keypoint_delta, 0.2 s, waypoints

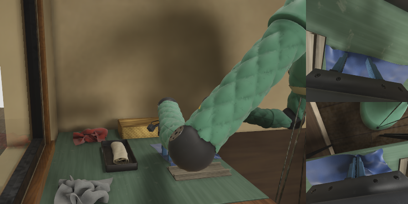R 262 453 1263, 0 100 0, 26 0 -96, 2. L 64 449 1188, 0 100 -1, -34 1 94, 56. Base. Camera 467, 0 18 98, 100 -1 0

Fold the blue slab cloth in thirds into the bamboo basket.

R500503500501500504503500495 L500501501 B500500500
